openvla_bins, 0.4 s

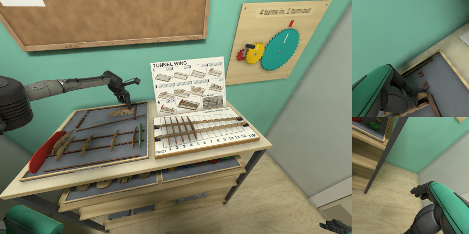R 502 413 361, 4 78 63, 26 -62 74, 96, tips 15 -12 123, 21 106 124, 4 106 125, -13 107 122, -28 104 102. L -283 -61 714, 6 84 54, 27 51 -82, 0, tips 15 -38 125, 17 -51 125, 6 -43 70, -10 -40 62, -21 -39 56. Base. Head 15 30. Camera 1280, -4 -78 -63

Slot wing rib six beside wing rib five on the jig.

128 128 128 128 128 128 255 128 128 128 128 128 128 128 128 128 128 128 128 128 128 128 126 98 103 128 128 128 0 128 128 128 128 128 128 128 128 126 128 128 126 128 128 126 128 128 128 128 128
